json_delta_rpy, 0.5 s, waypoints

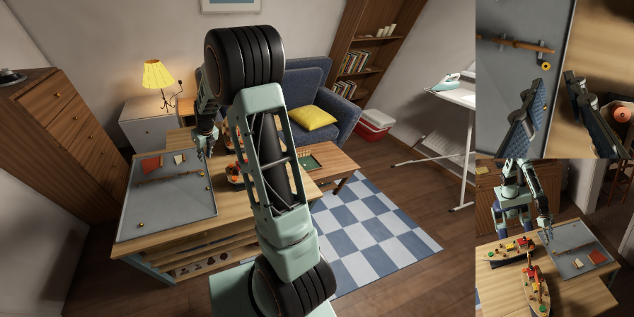R 585 111 985, 22 11 -97, 45 -89 0, 29. Base. Head -16 45. Camera -2 113 1533, 68 -19 -71, -27 -96 0

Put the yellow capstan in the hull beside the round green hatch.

{"arm": {"position": {"x": 14.5, "y": 30.6, "z": -88.0}, "rotation": {"roll": 0.9, "pitch": -1.8, "yaw": 4.1}}, "base": {"forward": -0.1, "left": 0.0, "turn_left": 0.0}}
